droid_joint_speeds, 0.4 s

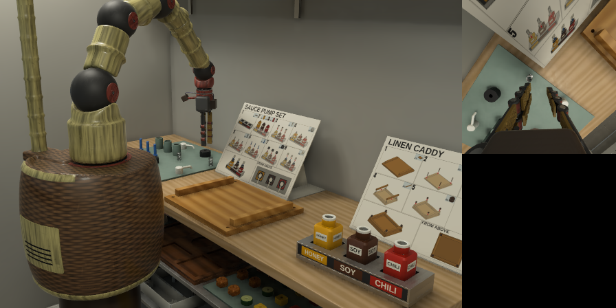R joints -12 34 32 68 -1 47 78, 695 137 126, -1 -1 -100, -91 -42 1, 36. Torso joints 342. Base. Camera -937 -1148 664, 78 56 -28, 58 -82 0

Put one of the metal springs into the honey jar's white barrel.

[0.01, 0.29, -0.06, -0.24, -0.01, 0.01, 0.07, 0.73, 0.000, 0.000, 0.000, 0.000]
